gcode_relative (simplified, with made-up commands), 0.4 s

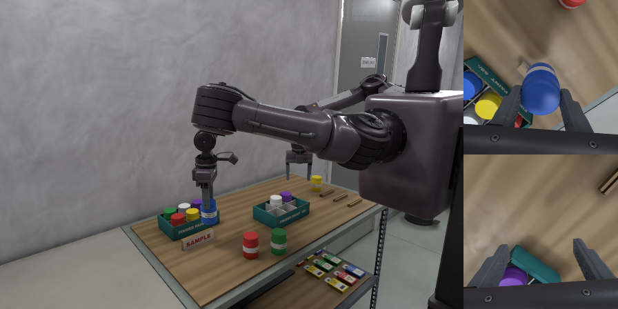R 561 -139 125, -1 0 -100, -66 -75 0, 80. L 491 362 170, 0 0 -100, -75 66 0, 46. Base. Camera -253 769 553, 80 -54 -26, -57 -82 -2

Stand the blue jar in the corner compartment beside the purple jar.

T1 G91 G1 X21.3 Y-105.9 Z-2.9 A0.1 B0.0 C-0.2 S79.8
T2 G91 G1 X-6.2 Y-112.4 Z-2.0 A0.0 B0.0 C0.0 S40.5
